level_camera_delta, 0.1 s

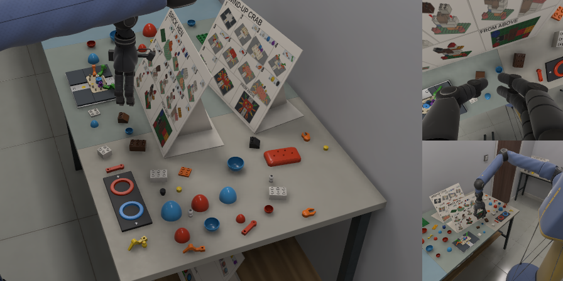R -244 1077 1436, -4 100 -8, -3 -9 -100, 18, tips 0 -21 177, 15 20 178, -15 20 178. Base. Camera 1999, 1 66 75, 100 -1 0

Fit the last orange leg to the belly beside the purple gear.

R525500440500505500501t500500500i500500500m500500500
